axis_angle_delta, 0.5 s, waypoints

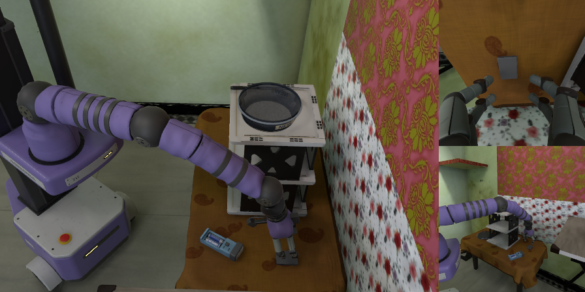R 755 243 80, 26 19 -95, -56 83 2, 60, tips 19 -38 146, 18 38 147, -18 38 147, -18 -37 147. Camera 998 -410 1146, -43 56 -71, 79 61 1

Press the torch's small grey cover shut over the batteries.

position: 2.1 0.9 -0.6; rotation: 0.15 -0.70 0.70 3.3; gripper: 6.1; thumb: 0.0 0.0 0.0; index: 0.0 -0.1 0.0; middle: 0.0 -0.1 0.0; ring: 0.0 0.0 0.0
